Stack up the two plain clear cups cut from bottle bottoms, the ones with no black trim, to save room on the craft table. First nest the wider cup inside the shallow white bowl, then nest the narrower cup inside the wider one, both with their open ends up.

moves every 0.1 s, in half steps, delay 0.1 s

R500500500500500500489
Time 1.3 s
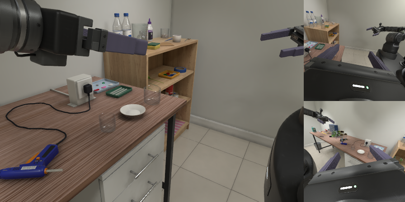C525 R601529427402518494489471595110e691501352 L485517347556523579581505441110e508486238

R483510508497502492500
R458524520492508481500
R439534528488512473500
R433538532489512469500
R433540534489512467500e469430557
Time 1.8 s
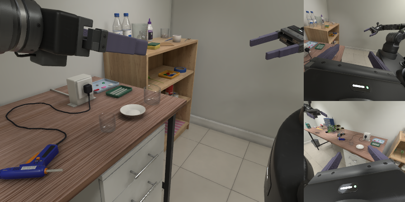C525 R591535432405532497490479597099e688493358 L485517347556523579581505441110e508486238

R435540534487514467500e460430563
R435538532487514469500
R433536532489514469500
R433536532489514469500
R435534532487514469500
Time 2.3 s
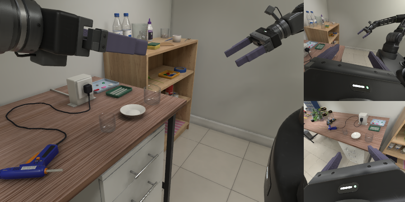C525 R572546441419559502497493600099e676473376 L485517347556523579581505441110e508486238

R433532532489514469500
R429532533489516471500
R424532535490522475500
R418532539494528481500
R414530542495532486500 L502498498
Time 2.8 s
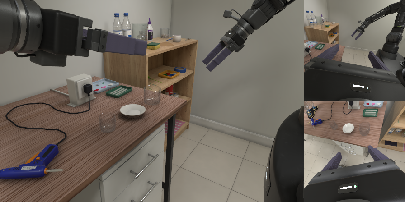C525 R550556451440580507516503599099e634452393 L485517348556523579581505441110e508486238

R411528546497534488500e316482491
R411526546497534488500
R412526544497534488500
R412528542495534487500
R412530540495532487500
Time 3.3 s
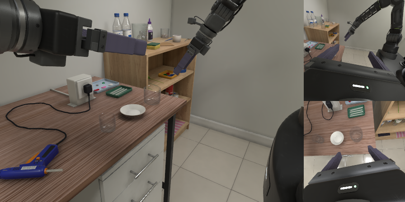C525 R525564463455587519546504589099e588455389 L485517347556523579581505441110e508486237

R416536540497532488500
R422544541497532488500
R439554534497530490500
R463560527497526492500
R484544517498518496500
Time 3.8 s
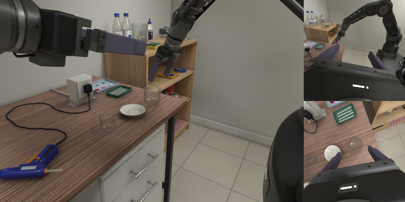C525 R508576472471592525567500574099e562472387 L485517347556523579581505441110e508486237

R497518506
R500502500500500500500
hold
hold
hold
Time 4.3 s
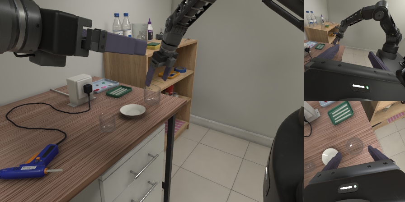C525 R506580473474593526571500571099e557479387 L485517347557523579581505441110e508486237

hold
R504498500
R506496501
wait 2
R500504502500500500495
R493532511
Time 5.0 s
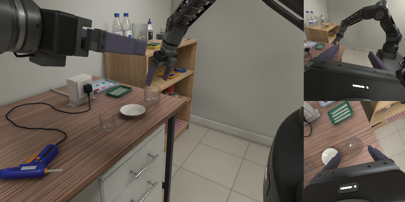C525 R507580474474593526571500571099e557478387 L485517347557523579581505441110e508486237

R484560519
R480570520
R482564518
R489550515
R491536509
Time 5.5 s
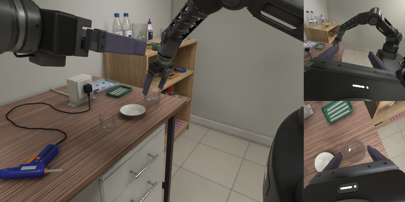C525 R502594478474593526571500571094e553490394 L485517347556523579581505441110e508486237

R495518506
hold
hold
hold
R502498500500502500497
hold
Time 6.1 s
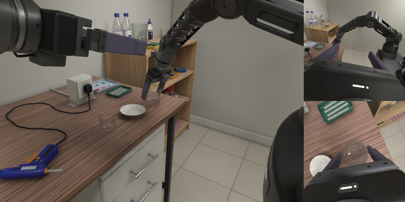C525 R501599479474593526571500571094e552494396 L485517347557523579581505441110e508486237

hold
hold
R502500498500500502497
hold
R502498500500500500497
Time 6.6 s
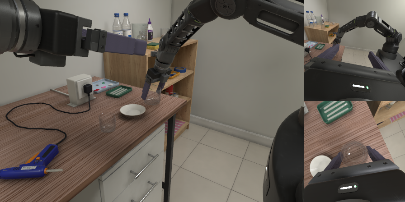C525 R501600479474593526571500570089e552494396 L485517347557523579581505441110e508486237

hold
R502498500500498500497
hold
R502498500500500500497
hold
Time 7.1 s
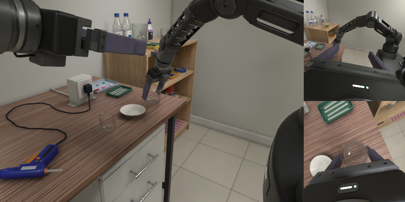C525 R501599479474593526571500571080e552494396 L485517347557523579581505441110e508486237

R502498500500500500497
hold
hold
hold
R497472492
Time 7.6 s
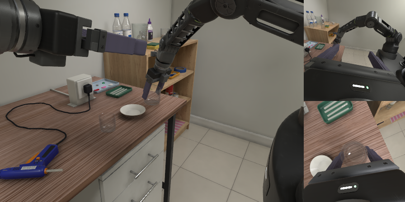C525 R501599479474593526571500571079e552494396 L485517347557523579581505441110e508486237

R490446481
R477442464500496500500
R468456451500492500500
R460474438500484500500
R455492427500476500500e493488465
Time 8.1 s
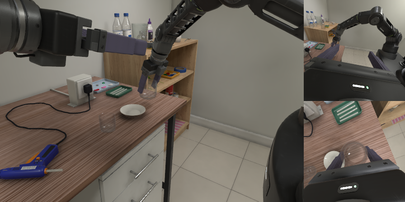C525 R494588468472593524566500575078e552486387 L485517347557523579581505441110e508486237

R456502430500474500500e492496473
R461504442500478500500e494500481
R479504468500486500500e497502492
R495502489e498502500
R502500498498500502500e500502502
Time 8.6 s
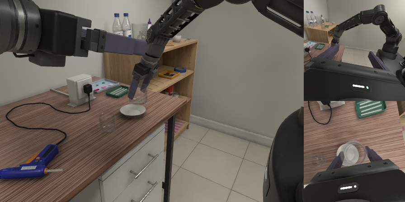C525 R485589456469593520553499585078e551485383 L485517347557523579581505441110e508486237

R504498500e500502502
Re500502502
hold
hold
R488502481
R475506462
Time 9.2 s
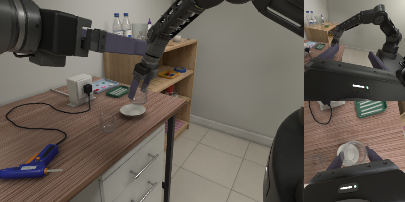C525 R485589456468593519553500585078e551485382 L485517347557523579581505441110e508486237

R476514460
R483522470
R492524483
R498522496
R502520500500500500500
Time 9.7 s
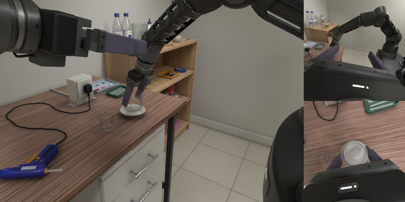C525 R480594448468593520553500585078e548488378 L485517347557523579581505441110e508486237

R502516500
hold
hold
hold
R502498500500500500518
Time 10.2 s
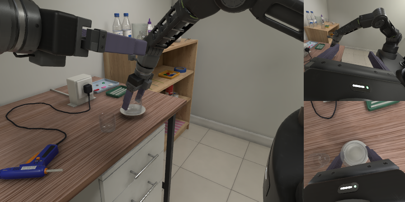C525 R480597448469593519553500585078e548490379 L485517347557523579581505441110e508486237

hold
hold
hold
hold
hold
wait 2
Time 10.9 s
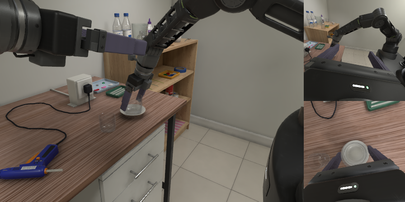C525 R480597448469593520553500585096e548490379 L485517347557523579581505441110e508486237

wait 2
R513470495
R521442488
R526428484
R526434484
R517460492
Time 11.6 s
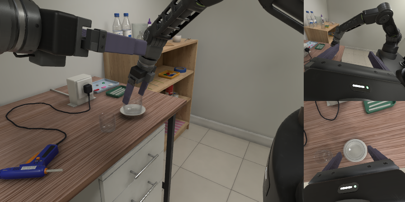C525 R483587446468593520553500585096e552482375 L485517347557523579581505441110e508486237

R506486499
hold
hold
hold
hold
R483496470500494500460
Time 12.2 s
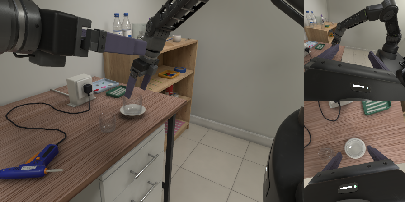C525 R485581445469593520553500585096e554478373 L485517347557523579581505441110e508486237

R461492440500488500460
R449490423500484500460
R443492418500482500500
R443500418500482500460
R447512421500484500460
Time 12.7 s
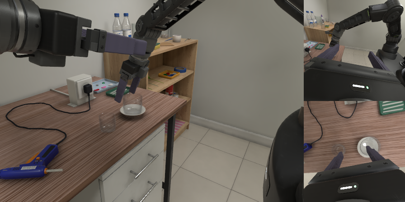C525 R474580429467593516543500590082e552479366 L485517347557523579581505441110e508486237

R458530438500486500460
R472540459498488500460
R488528481498494500460
R499508494500498502462
hold
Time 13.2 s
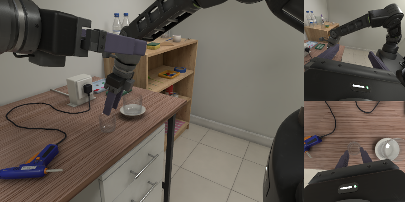C525 R464588414466593512532500595033e548485362 L485517347557523579581505441110e508486238

hold
hold
hold
R496516504
R487536507
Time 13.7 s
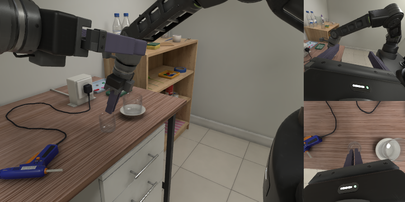C525 R464587414466593512532500595006e549485362 L485517347557523579581505441110e508486238

R487540507
R490534503
R492526503
R494520503
R498512502
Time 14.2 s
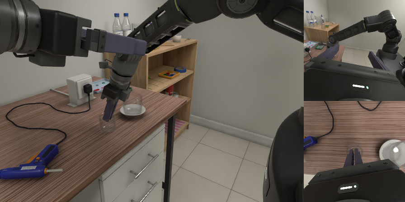C525 R460597416466593512532500595006e545493365 L485517347557523579581505441110e508486237

hold
hold
R502496500500500500517
hold
hold
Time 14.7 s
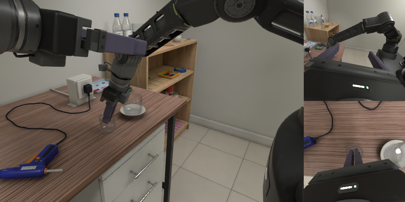C525 R460598416466593512532500595006e544494366 L485517347557523579581505441110e508486237

hold
hold
hold
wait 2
R504462502
R505424507
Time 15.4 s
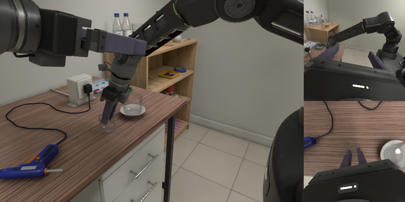C525 R460598416466593512532500595022e544494365 L485517347557523579581505441110e508486237

R509402511e519458490
R515400515e521458492
R525414534498504500500e520462506
R539438556498512500500e517470516
R551468575500520500500
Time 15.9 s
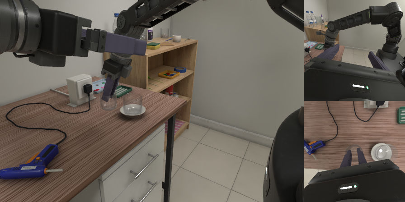C525 R463575420466593512533500594022e550482364 L485517347557523579581505441110e508486237

R558490586500524500500
R556502584500522500500
R548504569500518500500
R530502541500512498500
hold
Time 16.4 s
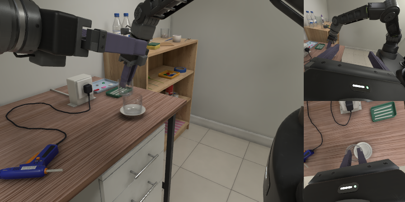C525 R476572441468593518551501586022e553479371 L485517347557523579581505441110e508486237

hold
hold
hold
hold
R514508517
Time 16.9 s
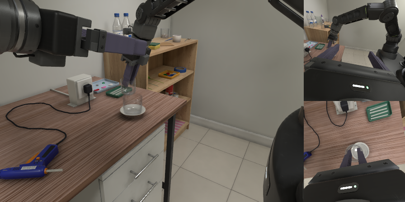C525 R477572443470593519553500585022e552479372 L485517347557523579581505441110e508486237

R523522530502500502500
R520540526
R509552509
R502560500
R502560500
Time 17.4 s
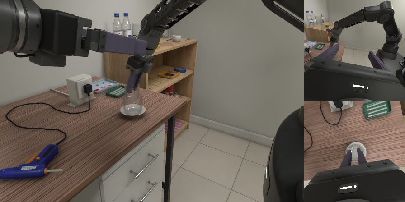C525 R480582447469593519553500585022e552481376 L485517347557523579581505441110e508486237

R502552500
R504542500
R504530500
R502520500
R502508500
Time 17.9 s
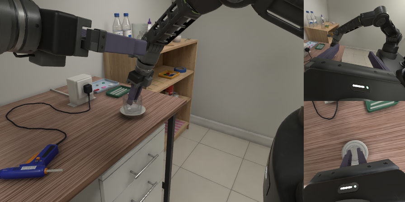C525 R480594447469593519553500585022e549487378 L485517347557523579581505441110e508486237

hold
R502500500
hold
R502500500500500500490
R502500500500500500490
R502500500500500500490
hold
R502500500500500500492
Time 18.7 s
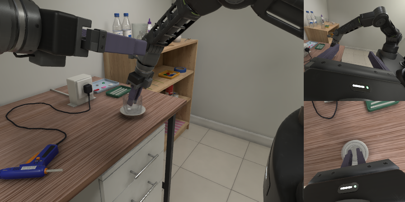C525 R480595447469593519553500585013e549488379 L485517347557523579581505441110e508486237

hold
hold
hold
hold
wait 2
R502474500
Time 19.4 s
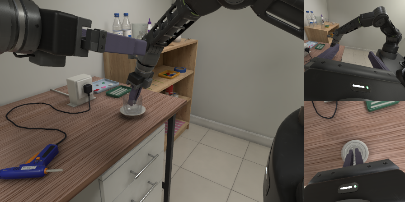C525 R480595447469593519553500585009e549488379 L485517347557523579581505441110e508486237

R502448500
R502434500
R504438500
R502460500
hold
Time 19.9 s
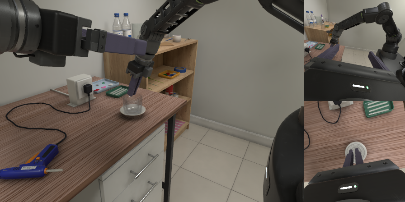C525 R480582447469593519553500585009e552482376 L485517347557523579581505441110e508486237

R502498502
hold
R506494499500500500540
R521480488498500500540
R538462477498500498540e519466474
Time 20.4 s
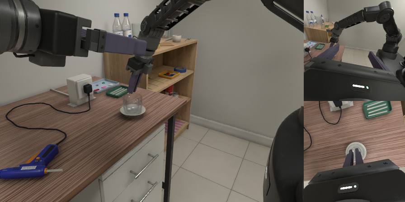C525 R481581447469593519553500585009e552481376 L485517347557523579581505441110e508486237

R549454470498500498540
R549454470498500496540
R545458474496500496540
R538468479496500498540
R523482490498500498540
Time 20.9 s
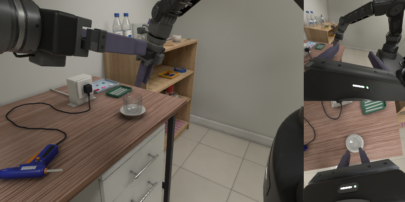C525 R492570440471594518552500585038e560470368 L485517347557523579581505441110e508486237

R508494497500500498540
R502498500500500500540
R502498500500500500540
R502500500500500500536
R502500500
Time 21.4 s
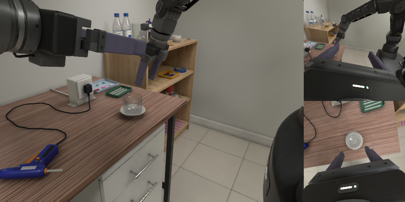C525 R494568439472594517552500585087e561467367 L485517347557523579581505441110e508486238

hold
hold
hold
hold
hold
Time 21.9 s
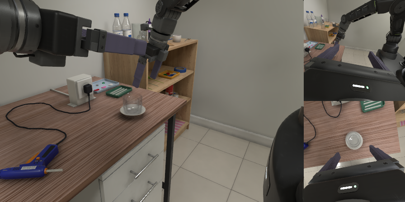C525 R494568439472594517552500585110e561467367 L485517347557523579581505441110e508486237

hold
hold
hold
hold
hold
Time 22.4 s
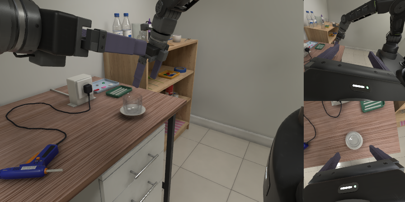C525 R494568439472594517552500585110e561467367 L485517347557523579581505441110e508486237

done
